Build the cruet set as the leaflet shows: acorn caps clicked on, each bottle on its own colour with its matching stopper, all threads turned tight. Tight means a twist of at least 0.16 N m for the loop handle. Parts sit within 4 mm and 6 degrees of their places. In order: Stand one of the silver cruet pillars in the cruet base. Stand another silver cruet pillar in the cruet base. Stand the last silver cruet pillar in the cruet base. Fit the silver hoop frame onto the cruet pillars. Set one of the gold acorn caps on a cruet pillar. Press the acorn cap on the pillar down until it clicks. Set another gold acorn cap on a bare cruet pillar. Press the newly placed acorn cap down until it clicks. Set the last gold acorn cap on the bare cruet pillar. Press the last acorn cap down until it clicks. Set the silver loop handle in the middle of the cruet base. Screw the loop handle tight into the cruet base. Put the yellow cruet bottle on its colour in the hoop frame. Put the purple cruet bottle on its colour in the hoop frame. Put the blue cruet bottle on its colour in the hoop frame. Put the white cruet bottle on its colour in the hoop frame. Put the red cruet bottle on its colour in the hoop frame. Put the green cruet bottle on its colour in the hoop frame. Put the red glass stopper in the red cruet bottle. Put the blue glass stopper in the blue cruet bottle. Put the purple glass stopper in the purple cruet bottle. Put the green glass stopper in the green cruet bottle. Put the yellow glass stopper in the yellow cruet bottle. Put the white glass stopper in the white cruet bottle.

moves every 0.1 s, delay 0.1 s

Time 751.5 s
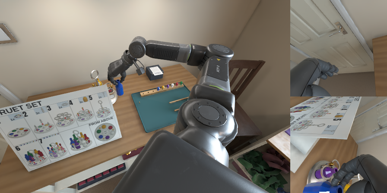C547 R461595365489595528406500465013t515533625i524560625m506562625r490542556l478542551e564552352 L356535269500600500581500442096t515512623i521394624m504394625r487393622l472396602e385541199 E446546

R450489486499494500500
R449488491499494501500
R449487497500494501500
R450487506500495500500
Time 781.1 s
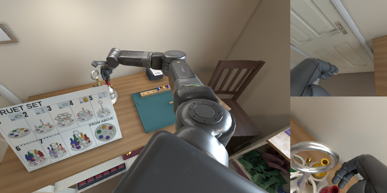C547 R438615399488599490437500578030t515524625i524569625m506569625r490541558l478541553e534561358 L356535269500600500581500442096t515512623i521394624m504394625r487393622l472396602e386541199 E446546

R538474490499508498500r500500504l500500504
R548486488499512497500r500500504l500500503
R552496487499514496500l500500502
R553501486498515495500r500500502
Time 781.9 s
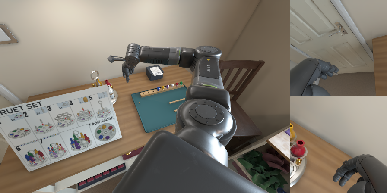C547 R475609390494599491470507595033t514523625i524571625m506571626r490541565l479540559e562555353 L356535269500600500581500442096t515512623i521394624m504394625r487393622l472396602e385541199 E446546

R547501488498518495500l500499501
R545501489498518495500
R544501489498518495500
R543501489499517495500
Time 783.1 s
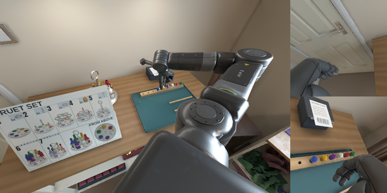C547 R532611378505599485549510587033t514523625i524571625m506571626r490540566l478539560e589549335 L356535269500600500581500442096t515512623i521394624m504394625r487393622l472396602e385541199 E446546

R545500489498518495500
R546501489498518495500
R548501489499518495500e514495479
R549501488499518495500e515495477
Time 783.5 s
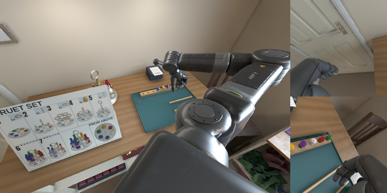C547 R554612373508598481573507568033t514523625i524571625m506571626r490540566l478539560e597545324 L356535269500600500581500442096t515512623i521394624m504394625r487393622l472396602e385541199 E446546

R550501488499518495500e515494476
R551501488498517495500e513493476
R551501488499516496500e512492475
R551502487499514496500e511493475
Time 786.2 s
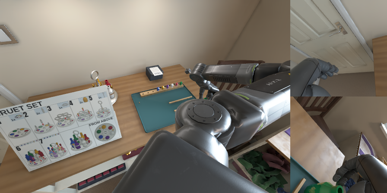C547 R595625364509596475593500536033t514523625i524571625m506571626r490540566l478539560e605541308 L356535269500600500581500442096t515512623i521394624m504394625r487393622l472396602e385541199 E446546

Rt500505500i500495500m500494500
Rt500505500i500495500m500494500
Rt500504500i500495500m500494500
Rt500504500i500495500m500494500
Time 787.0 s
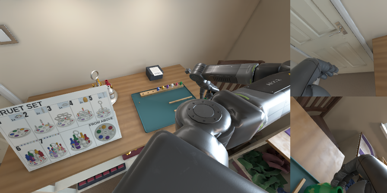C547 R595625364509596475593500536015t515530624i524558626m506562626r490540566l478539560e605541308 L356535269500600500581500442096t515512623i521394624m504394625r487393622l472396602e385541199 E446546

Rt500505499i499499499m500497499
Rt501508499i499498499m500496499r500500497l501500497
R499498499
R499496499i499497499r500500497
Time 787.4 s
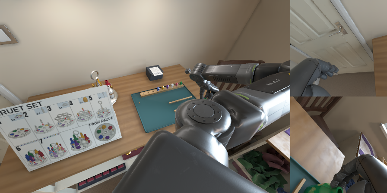C547 R595625364509596475593500536013t515531624i524557626m506561626r490540564l479539558e605541308 L356535269500600500581500442096t515512623i521394624m504394625r487393622l472396602e385541199 E446546

R492489502t500507498m500496498r500500497l501500497
R480480506500498500500t500508498i499495498m499494498
R466478510500494500500r500500497e495504513
R455483514500491500500t500509498r500501497l500500498e491507522
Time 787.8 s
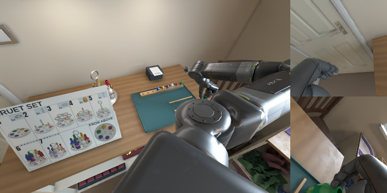C547 R589619366510596475593500538012t515531624i523557625m506560626r490540561l479539555e604542310 L356535269500600500581500442096t515512623i521394624m504394625r487393622l472396602e384541199 E446546

R448488517500488500500t500511497i499495499e486508530
R446490517500487500500t500512497m500494498r500501498l500501498e482508533
R446490516500486500500i499494498m500494497r500501498e480509533
R446490516500486500500m500493497
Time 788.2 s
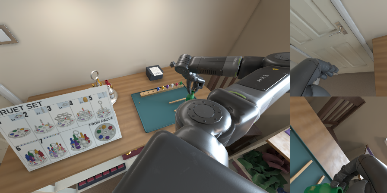C547 R569614372514596477585500553012t515532624i523557626m506560626r490541558l479540553e598545323 L356535269500600500581500442096t515512623i521394624m504394625r487393622l472396602e385541199 E446546

R446490516500485501500r499501499l500501499
R447490516500484501500r499501499
R447490516500483501500
R447490516501483500500
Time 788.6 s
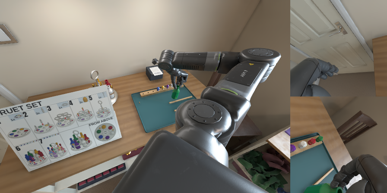C547 R546610380518597481570501571012t515531625i523556625m506560626r490542557l478541552e587548337 L356535269500600500581500442096t515512623i521394624m504394625r487393622l472396602e385541199 E446546

R447490516501483500500i499495498r500501499l500501499
R447490516500482501500
R447489515500482501500
R447489515501481501500
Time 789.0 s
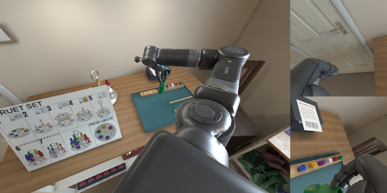C547 R527607386522597485553501585012t515531625i523556625m506560626r490543556l478542551e577551345 L356535269500600500581500442096t515512623i521394624m504394625r487393622l472396602e385541199 E446546

R448490515501481501500
R447490515500481501500e466501517
R447489516500481501500e464499515
R448488516501481501500e467501512
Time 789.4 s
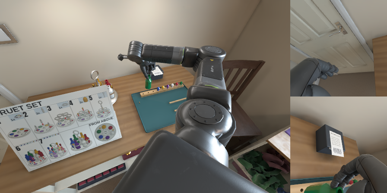C547 R501603394524597492524502597012t515531625i523556625m506560626r490543556l478542551e558554354 L356535269500600500581500442096t515512623i521394624m504394625r487393622l472396602e385541199 E446546

R448490514501481501500
R448490514501481501500
R449490515501482501500
R449490516501482501500
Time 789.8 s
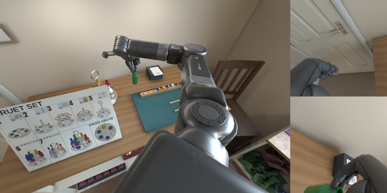C547 R479599401525597500496501600012t515531625i523556625m506560626r490543556l478542551e543555358 L356535269500600500581500442096t515512623i521394624m504394625r487393622l472396602e385541199 E446546

R448489515500482501500e463497504
R447489515500482501500e461495502
R448489514501483501500e460496500
R448489513501483502500e459497498
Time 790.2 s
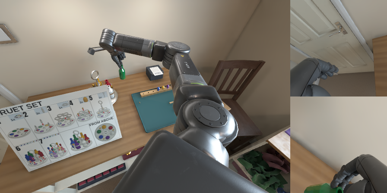C547 R456596408523597505470502595012t515531625i523556625m506560626r490543556l478542551e526553359 L356535269500600500581500442096t515512623i521394624m504394625r487393622l472396602e385541199 E446546

R448489508501484501500e458497495
R447488501501485501500e455495493
R449488489501486501500
R453488477500486501500t500512496i499496499
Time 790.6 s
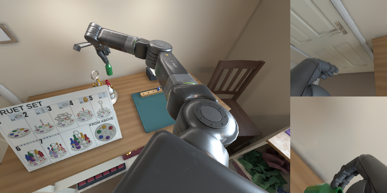C547 R434591411521597511449501586012t515531625i523556625m506560626r490543556l478542551e509551356 L356535269500600500581500442096t515512623i521394624m504394625r487393622l472396602e386541199 E446546

R458488466500487501500
R464491458500489501500
R470502457501491501500
R474517460500495501500e486507494
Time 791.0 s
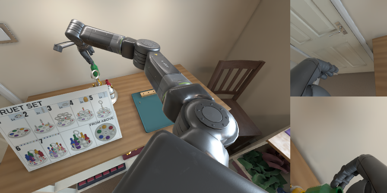C547 R419588399518597514436501577012t515532624i523557626m506560626r490543556l478542551e502551354 L357535269500600500581500442096t515512623i521394624m504394625r487393622l472396602e386541199 E446546

R481528471500498501500e488510495
R490532485
R498527495
R501512499
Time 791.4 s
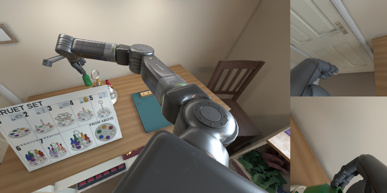C547 R410600387517597516432500574012t515532624i523557626m506560626r490543556l478542551e498556352 L356535269500600500581499442096t515512623i521394624m504394625r487393622l472396602e386541199 E446546

hold
hold
hold
hold
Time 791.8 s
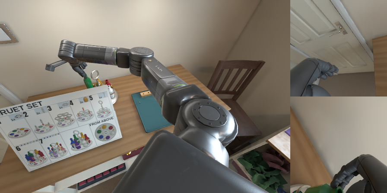C547 R410602387516597515432500574012t515532624i523557626m506560626r490543556l478542551e498557352 L356535269500600500581500442096t515512623i521394624m504394625r487393622l472396602e386541199 E446546

R501498499
R502498499
R503498499
hold
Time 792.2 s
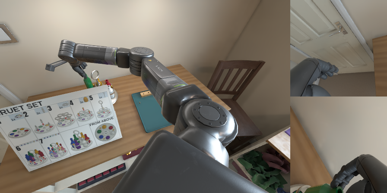C547 R410602387516597515432500574012t515532624i523557626m506560626r490543556l478542551e498557352 L356535269500600500581500442096t515512623i521394624m504394625r487393622l472396602e386541199 E446546

hold
hold
R499508499
R498517500
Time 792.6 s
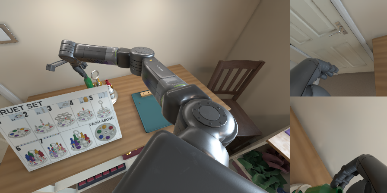C547 R410602387516597515432499574012t515532624i523557626m506560626r490543556l478542551e498558352 L356535269500600500581500442096t515512623i521394624m504394625r487393622l472396602e386541199 E446546

R499520500
R501516499
R501518498500500500500
R501521499
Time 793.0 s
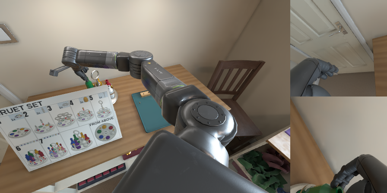C547 R410611387516597515432500574012t515532624i523557626m506560626r490543556l478542551e498562351 L356535269500600500581500442096t515512623i521394624m504394625r487393622l472396602e386541199 E446546

R501522499
R501520499
R501515499
R501509499
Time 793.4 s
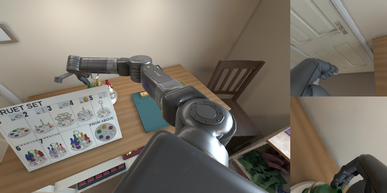C547 R410620387517597515432500574012t515532624i523557626m506560626r490543556l478542551e497566351 L356535269500600500581500442096t515512623i521394624m504394625r487393622l472396602e386541199 E446546

R501503499
hold
hold
hold
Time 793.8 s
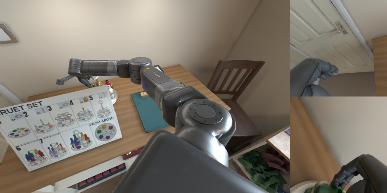C547 R410622387516597515432500574012t515532624i523556626m506560626r490543556l478542551e497567351 L356535269500600500581500442096t515512623i521394624m504394625r487393622l472396602e386541199 E446546

R501500499500499500500t499506498i500498499m500496498
R501500499500498500500t500501500i500501500m500500501e500498500
R501500499500498500500t500499500m500501500e500498500
Rt500499500i500502500m500502500e499498500
R501498500500499500500t500498500i500502500m500502499
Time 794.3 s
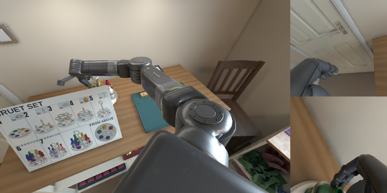C547 R410622387516597516431500572015t515530624i524558626m506562626r490543556l478542551e497566351 L356536269500600500581500442096t515512623i521394624m504394625r487393622l472396602e386541199 E446546

R501493500t500497500i500503500m500503500
R501479501t500492500i500512500m500508500r500499504l500499503
R502466504
R504461516t500497500r500498507l501498506
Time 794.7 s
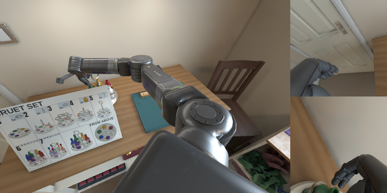C547 R410615388516597516430500572030t515523624i524568626m506569626r490542559l478541553e498563352 L356535269500600500581500442096t515512623i521394624m504394625r487393622l472396602e386541199 E446546

R508467529499501500500l500499503
R512480542499502501500r500500504l500500503
R517495546499503501500r500500502l500500502
R528506540499503501500r500500502
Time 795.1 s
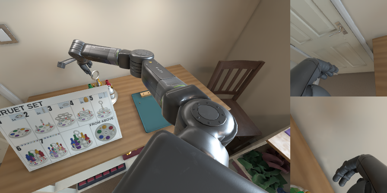C547 R414606404516598514432500573032t515523624i524571626m506570626r490541564l478540557e498559352 L356535269500600500581500442096t515512623i521394624m504394625r487393622l472396602e386541199 E446546

R539508531500503502500e529502511
R549507522500504502500r500500501l501500501
R553506513499504502500r500500501
R553506506499504502500
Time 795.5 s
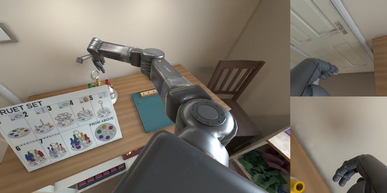C547 R433610414514598512436500577032t515523624i524571626m506570626r490541566l479540559e515560357 L357535269500600500581500442096t515512623i521394624m504394625r487393622l472396602e386541199 E446546

R553507503499504502500l500499501
R553506501499504502500
R553506499498504502500
R553506499498505502500
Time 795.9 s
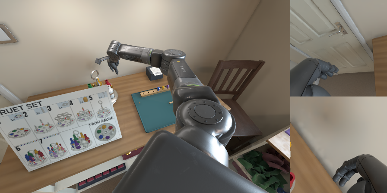C547 R453613415512599511440499580032t515523624i524571626m506570626r490540566l478539560e531561359 L356535269500600500581500442096t515512623i521394624m504394625r487393622l472396602e385541199 E446546

R553505499498505502500
R554505499499504502500
R553506499499504502500
R553506499498505502500
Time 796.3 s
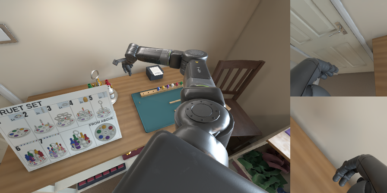C547 R478616415509599508446498584032t515523624i524571626m506570626r490540566l478539560e557559354 L356535269500600500581500442096t515512623i521394624m504394625r487393622l472396602e385541199 E446546

R553506500498505502500
R554506500498504502500
R553506499498504502500
R554505499499505502500
